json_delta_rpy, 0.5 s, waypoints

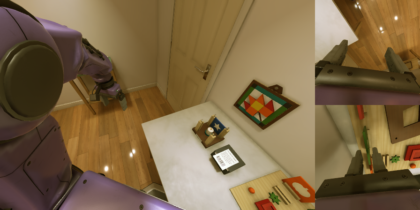R 273 -692 137, 0 0 -100, -54 84 0, 26. L 400 331 329, 0 0 -100, 0 100 0, 94. Base. Camera 125 25 715, 65 20 -74, 30 -95 0

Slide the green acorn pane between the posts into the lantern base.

{"right": {"position": {"x": 0.1, "y": -0.9, "z": -32.2}, "rotation": {"roll": -0.1, "pitch": 0.0, "yaw": -1.0}}, "left": {"position": {"x": 0.4, "y": -0.8, "z": 0.2}}}
